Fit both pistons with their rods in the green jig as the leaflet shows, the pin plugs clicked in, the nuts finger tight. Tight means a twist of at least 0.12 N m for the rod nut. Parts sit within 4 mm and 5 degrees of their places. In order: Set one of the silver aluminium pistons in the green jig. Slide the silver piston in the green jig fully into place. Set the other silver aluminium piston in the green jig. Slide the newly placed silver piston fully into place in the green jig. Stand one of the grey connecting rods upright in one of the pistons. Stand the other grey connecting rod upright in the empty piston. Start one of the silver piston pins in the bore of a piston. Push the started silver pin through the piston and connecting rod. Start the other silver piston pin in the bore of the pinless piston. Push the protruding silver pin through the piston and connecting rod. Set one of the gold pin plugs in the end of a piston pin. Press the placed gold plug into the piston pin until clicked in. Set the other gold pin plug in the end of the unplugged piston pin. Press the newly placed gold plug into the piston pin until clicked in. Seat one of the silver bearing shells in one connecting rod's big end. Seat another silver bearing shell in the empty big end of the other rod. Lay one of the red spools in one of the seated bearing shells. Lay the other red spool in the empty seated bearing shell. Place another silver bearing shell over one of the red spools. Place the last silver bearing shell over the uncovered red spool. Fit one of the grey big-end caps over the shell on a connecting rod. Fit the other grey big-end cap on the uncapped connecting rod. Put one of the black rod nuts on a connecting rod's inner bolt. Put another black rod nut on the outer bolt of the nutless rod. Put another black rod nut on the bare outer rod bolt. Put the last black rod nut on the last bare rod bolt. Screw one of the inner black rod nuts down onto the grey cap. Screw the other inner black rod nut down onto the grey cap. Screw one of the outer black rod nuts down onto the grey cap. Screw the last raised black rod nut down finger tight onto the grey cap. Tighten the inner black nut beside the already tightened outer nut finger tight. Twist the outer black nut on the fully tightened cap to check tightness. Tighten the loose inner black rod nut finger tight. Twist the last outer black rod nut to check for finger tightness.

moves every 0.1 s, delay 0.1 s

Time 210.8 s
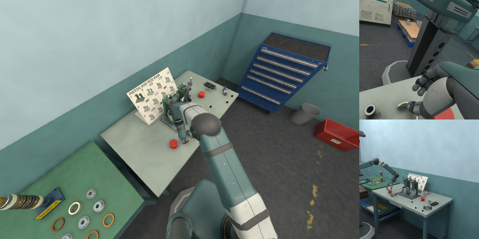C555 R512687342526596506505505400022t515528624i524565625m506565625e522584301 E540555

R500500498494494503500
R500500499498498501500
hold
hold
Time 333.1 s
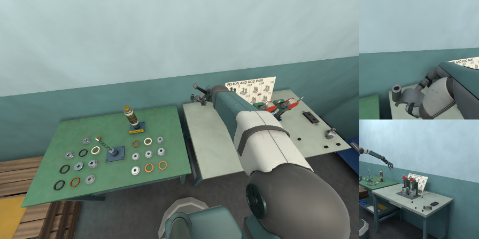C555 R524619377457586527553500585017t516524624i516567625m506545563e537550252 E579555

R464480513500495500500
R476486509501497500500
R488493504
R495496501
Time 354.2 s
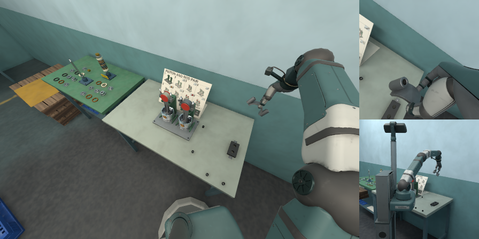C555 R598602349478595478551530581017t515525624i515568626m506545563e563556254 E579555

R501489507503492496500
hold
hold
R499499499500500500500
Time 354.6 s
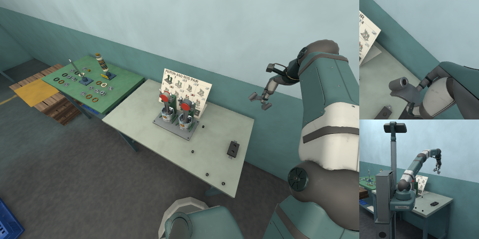C555 R598599351484596479546526585017t515525624i515568626m506545563e563557254 E579555

hold
hold
B500500494
B500500483
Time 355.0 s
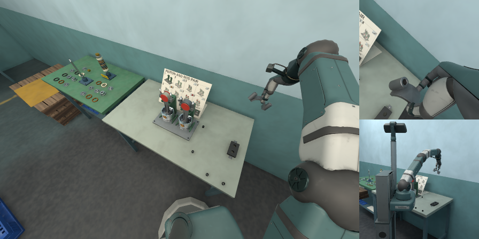C555 R598599351484596479546526585017t515525624i515568626m506545563e563557254 E579555

B500500468
R502499498 B500500455
B500500445
R501499499t503519494 B500500436
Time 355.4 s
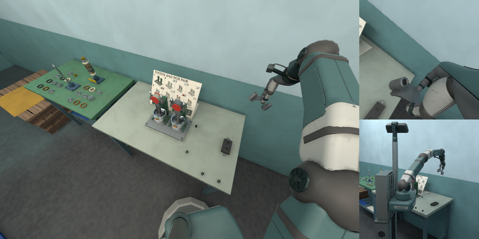C555 R599599350484596479546526585017t515525624i515568626m506545563e563557254 E579555

B500500428
B500500422
R501499499 B500500419
B500500419
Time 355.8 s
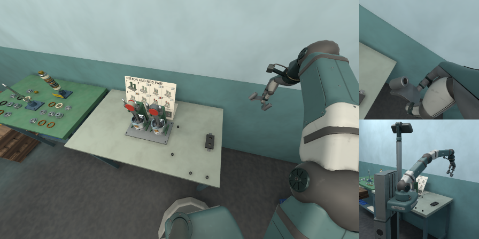C555 R599600351484596479546526585016t517525624i515568626m506545563e563557254 E579555

R500498499 B500500419
B500500422
B500500428
Rt500519495 B500500437
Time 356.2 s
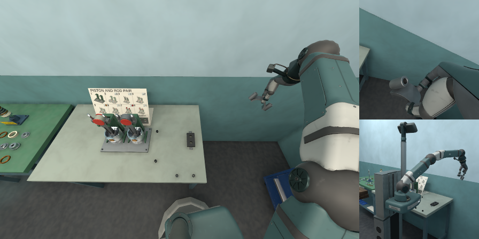C555 R599599350484596479546526585016t517525624i515568626m506545563e563557254 E579555

B500500447
R498499500 B500500457
B500500469
B500500482
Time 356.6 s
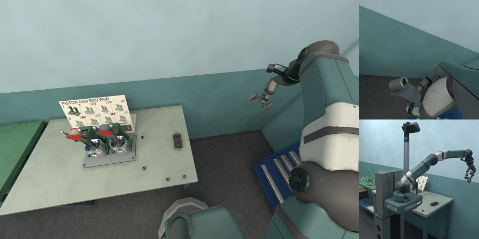C555 R598600351484596479546526585017t516524624i515568626m506545563e563557254 E579555

R499498500 B499500494
R498498500 B496500500
B490500502
B484500501
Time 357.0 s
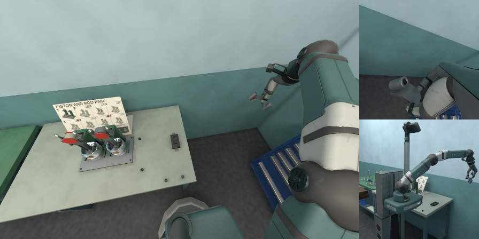C555 R598600351484596479546526585017t516524624i515568626m506545563e562557254 E579555

B478500500
B473500500
B468500500
B463500500
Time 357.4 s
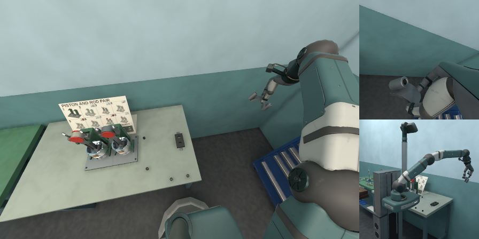C555 R598599351484596479546526585017t516524624i515568626m506545563e562557254 E579555

B458500500
B453500500
B448500500
B444500499
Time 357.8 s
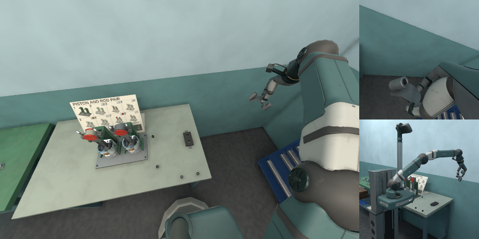C555 R598599351484596479546526585017t516524624i515568626m506545563e563557254 E579555

B440500499
B436500500
B433500500
B430500500
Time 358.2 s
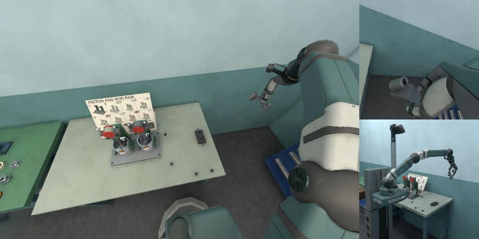C555 R598599351484596479546526585017t516524624i515568626m506545563e563557254 E579555

B428500500
B425500500
B424500500
B423500500
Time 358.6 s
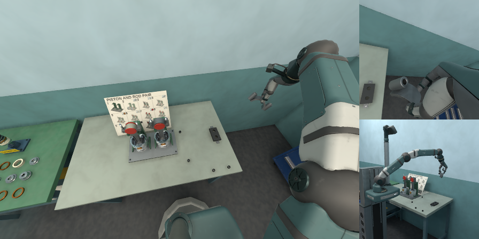C555 R598599351484596479546526585017t516524624i515568626m506545563e563557254 E579555

B421500500
B421500499
B421500499
B421500500
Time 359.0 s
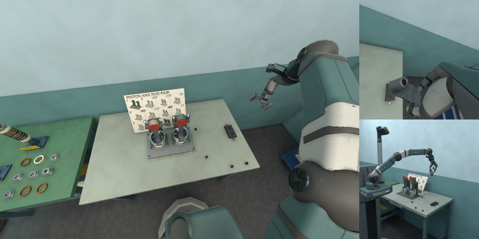C555 R598599351484596479546526585017t516524624i515568626m506545563e563557254 E579555

B421500500
B423500500
B425500499
B427500500
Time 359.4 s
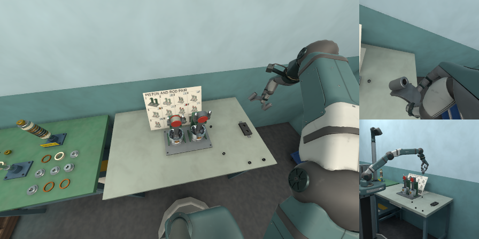C555 R598599351484596479546526585017t516524624i515568626m506545563e563557254 E579555

B428500500
B431500500
B434500499
B438500500
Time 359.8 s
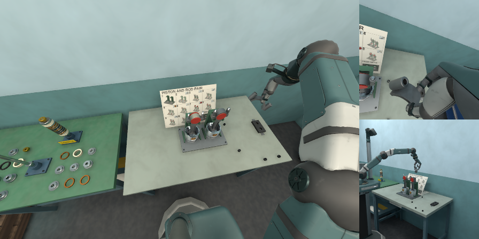C555 R598599351484596479546526585017t516524624i515568626m506545563e563557254 E579555

B442500500
B446500500
B450500500
B455500500
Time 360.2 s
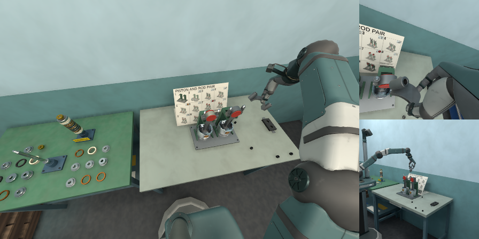C555 R598599351484596479546526585017t516524624i515568626m506545563e563557254 E579555

B460500500
B465500499
B470500500
B476500500
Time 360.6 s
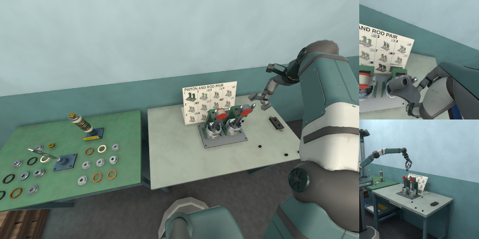C555 R598599351484596479546526585017t516524624i515568626m506545563e563557254 E579555

B482500500
B487500500
B492500500
hold
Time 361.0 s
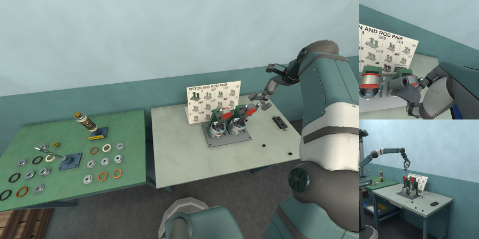C555 R598599351484596479546526585017t516524624i515568626m506545563e563557254 E579555

hold
hold
R493503501501495498500
R484509503503488494500
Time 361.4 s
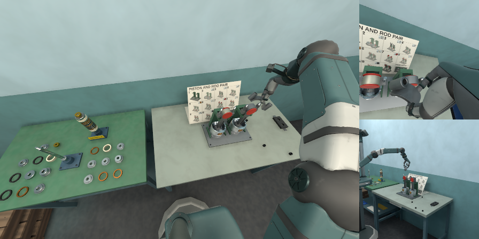C555 R597600351485597479544525586017t515524624i515568626m506545563e562556254 E579555

R471518505506478489500
R460525507509470485500
R453530508510465482500t503519495i503479493
R453531510510466480500
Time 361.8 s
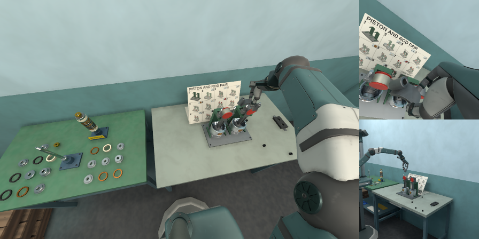C555 R584610354511599489511510599017t516524624i515567625m506545563e554547247 E579555

R461527515509473484500
R472521519506483490500
R483515521504492496500
R491510520502497499500t500520495i503480494
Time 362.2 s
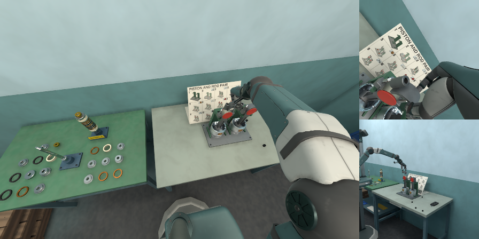C555 R573620362528596503485501599017t518524624i515567625m506545563e549547248 E579555

R496504512
hold
R499498500
hold
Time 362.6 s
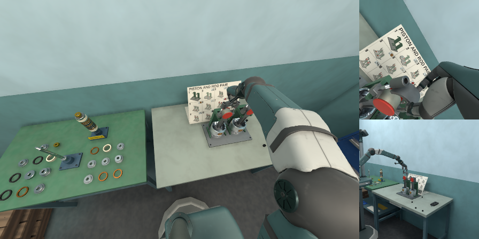C555 R572621365528596504484500599017t517524624i515567625m506545563e549549250 E579555

hold
R500499499500498498500
R500499498501496496500t499520495
R500499498501496497500
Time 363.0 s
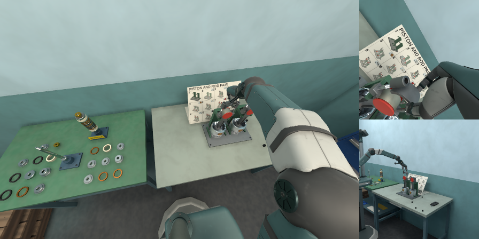C555 R573621365530595505481500598017t517524624i515567625m506545563e549549250 E579555

hold
R500499500
hold
hold
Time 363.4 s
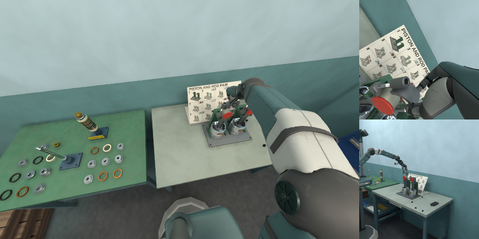C555 R573621365531595506480500598017t516524625i515567625m506545563e549549250 E579555

R500503499501501501500
R500508498502502501500
R500512498502502501500
R500512499
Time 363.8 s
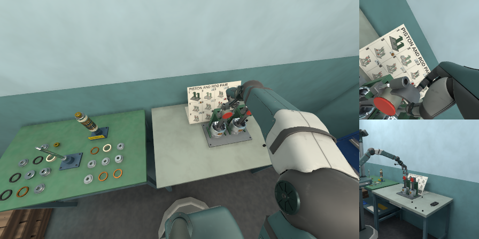C555 R573624365530595507482498598017t516524625i515567625m506545563e549549250 E579555

R499513500
R499513500
R500513499
R500512499
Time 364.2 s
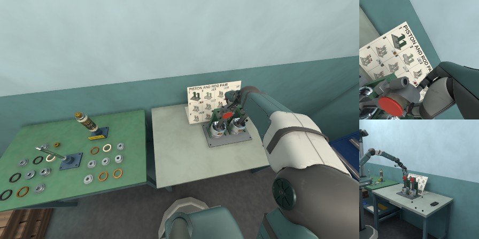C555 R573630365530595508482498598017t516524625i515567625m506545563e549550251 E579555

R500511499
R499510499
R500506499
hold
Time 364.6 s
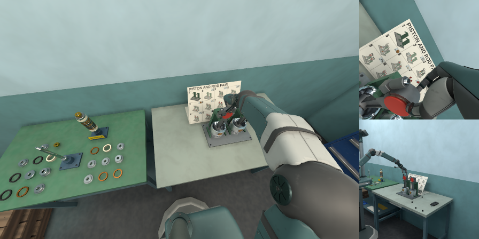C555 R573634365530595508482498598017t516524625i515567626m506545563e550551252 E579555

hold
R500501499t500515496i502484495
Rt500505499i501495499
Rt500499500i500501500
Rt500497500i500503500
R500500500t500495500i500504500
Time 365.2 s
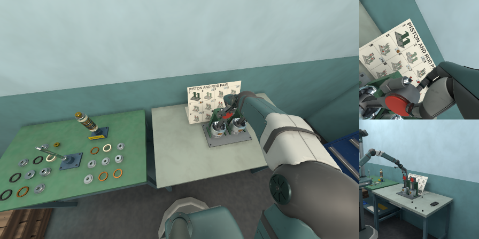C555 R573635365530595508482498598020t515523625i515570626m506545563e550551253 E579555

Rt500492500i500508500m500499505
Rt500494500i500508500m500500506
Rt500497500i500504500m500501507
Rt500501500m500500506
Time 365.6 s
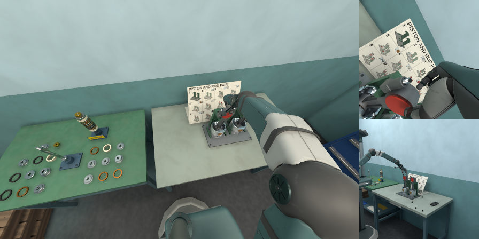C555 R573635365530595508482498598030t515516624i515578626m506544569e550551253 E579555

Rt500501500i500498500m500499505
R500499500
R500493500m500500502
R500487500
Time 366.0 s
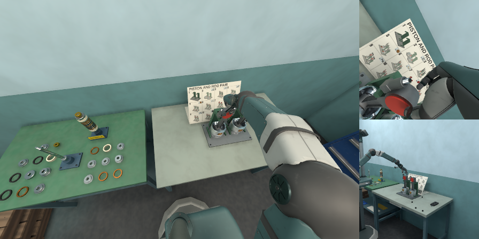C555 R573634365530595508482498598028t515517624i515576626m506543574e550551252 E579555

R500489499
hold
hold
hold
R501491498t500505500i500494500
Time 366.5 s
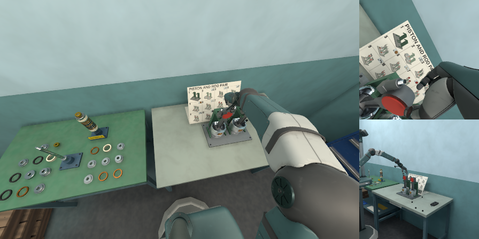C555 R573631365530595508482498598028t515517624i515576626m506544574e549550252 E579555

R503484493
R511484477501502499500t500505500
R520492460502504499500i500496499
R534506453502507499500t500508498i501491498m500500498
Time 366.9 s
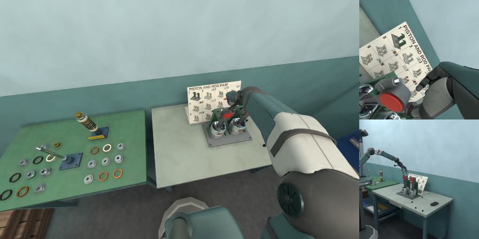C555 R575626359531595508483497599020t516522625i515571626m506544574e550544244 E579555

R545520456501509499500t500501500i500500499m499500500
R553535469499509499500i500502500m500500501
R556544481499509499500m500500501
R558549488499510500500
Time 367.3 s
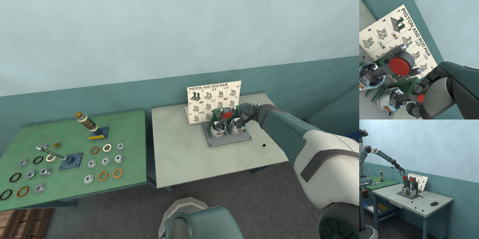C555 R593636344533594505495496600017t515524624i515569625m506544574e556543241 E579555

R558549491499510500500
R558548493499509500500
R557549494499508499500
R557549495499508499500
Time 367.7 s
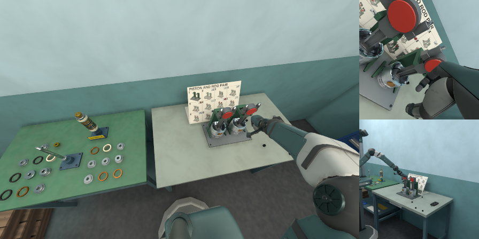C555 R616656340533594499509498600018t515523625i515570625m506544574e568555250 E579555

R557550496499508500500
R557550497500508500500
R556549497500508500500
R552545497500507500500
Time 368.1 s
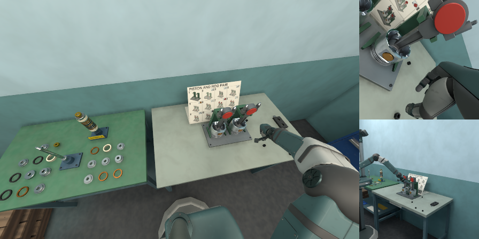C555 R639676338532594494520499598018t515523625i515570625m506544574e582573257 E579555

R545540498499505500500
R534529499500503499500
R522519499500502499500
R511509499
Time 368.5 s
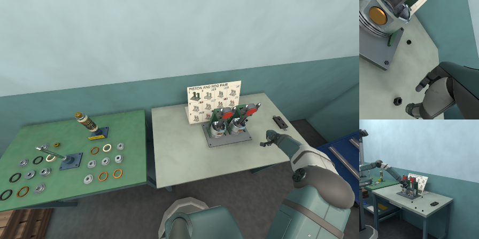C555 R655691338532594491527500596018t515523625i515570625m506544574e590588258 E579555

R504503500
hold
hold
R500508500
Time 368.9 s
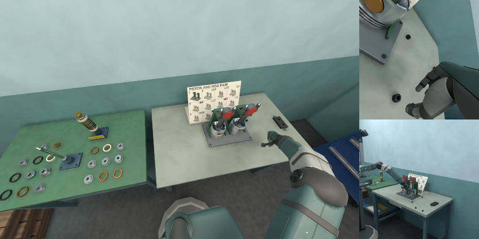C555 R657692338532594491527500596018t515523625i515570625m506544574e590589259 E579555

R500516500
R500524500
R501526501
R500525500
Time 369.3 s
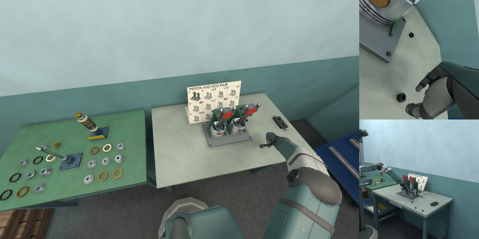C555 R657699338532594491527500596018t515523625i515570625m506544574e591596260 E579555

R500520500
R499511500
R500503500
Rt500506500i499497501
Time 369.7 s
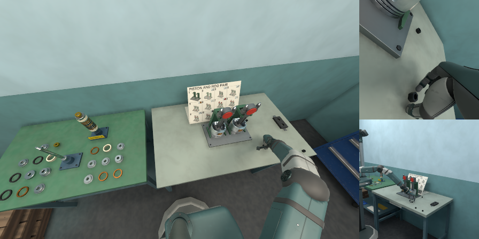C555 R657705338532594491527500596019t515523624i515570625m506544574e592600261 E579555

hold
Ri500496500
Rt501505500i501493500
Rt501505500i501493500
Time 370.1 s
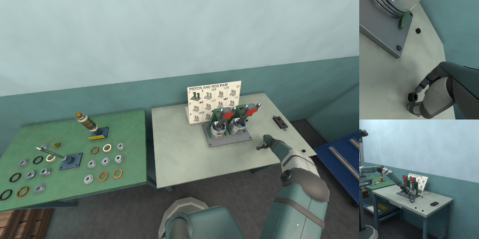C555 R657705338532594491527500596012t514528625i515567626m506544574e592600261 E579555

Ri501493500
Rt500505500i501492500
Rt500505500i501492499
Rt500501500i501495499
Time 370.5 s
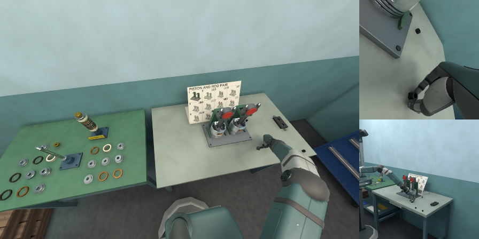C555 R657705338533594491527499596005t515533625i515562627m506544574e592600261 E579555

Rt501507498i502490497m500500499
Rt501513495i502485494m500500497
Rt502517494i503482493
Rm500500497
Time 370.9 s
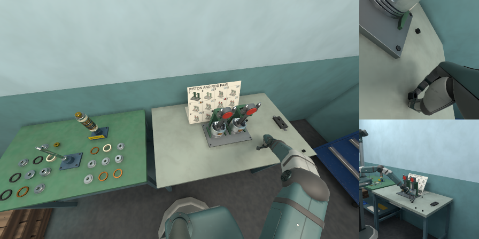C555 R657705338532594491527499596004t515533624i515560626m506544572e592600261 E579555

Rt502517494i503482494m500500497
Rm500500497
Rm500500497
hold
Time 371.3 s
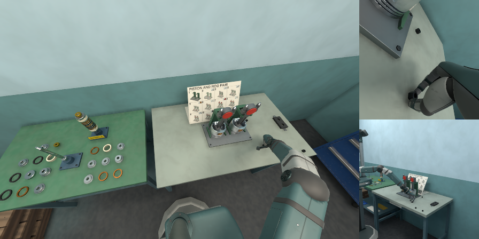C555 R657705338532594491527499596003t515534624i515560626m507544568e592600261 E579555

R500501499m500500497
R500494499
R499485499
R496470500500499500500t501513496i503484495m500500497
R490459500t501509498i502489497
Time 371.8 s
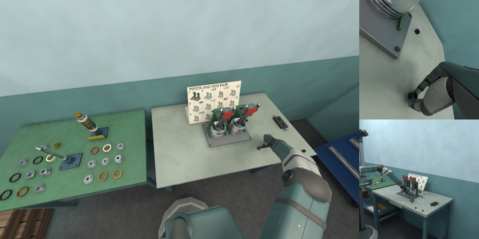C555 R657701338532594491527500596003t515534624i515560626m507544566e591594260 E579555

R479453501500497500500t501508498i502490497m500501498
R468453502500496500500m500501499
R461453503500495500500t501511496i501489496
R459454505500494501500t501513496i501487496
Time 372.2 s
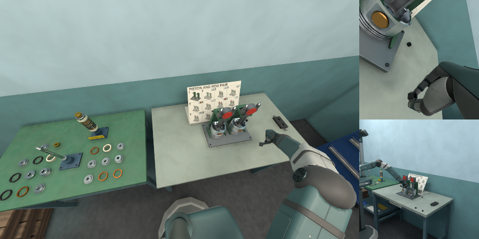C555 R647683339533594493522499597005t515533625i516560626m507545563e584576257 E579555

R459455506499494501500t502515495i502486495
R458455508499494501500t502516495i503484494
R457455509500494501500t502517495i503483494
R457454510500494501500t502517494
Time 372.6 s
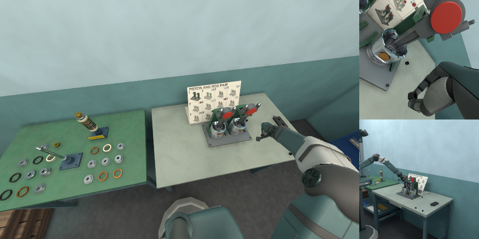C555 R630665341533594496514500599004t515533624i516559626m507545563e573561253 E579555

R458455512499493501500
R458456514499493501500
R459457518500493500500
R459458521500493500500t501515495i502484494
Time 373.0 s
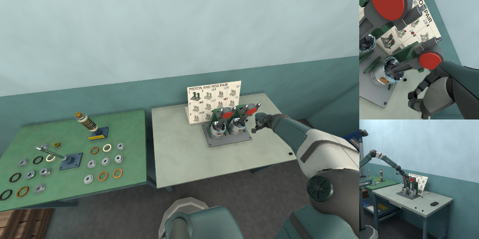C555 R614646346533594498505500600004t516534624i516560626m507545563e563551248 E579555

R459459524500492500500t501510497i501489496
R459461525500492501500t501507498i501491497
R458463528500493501500t501508498
R459467529500493501500
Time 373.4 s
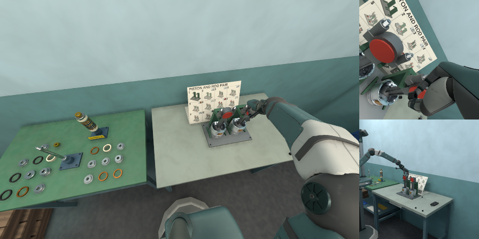C555 R597630356533594502494500600005t516533624i515560626m507545563e556549248 E579555

R464479528500493500500
R470492524500494500500
R482506514t501510497
R492513505t501509498
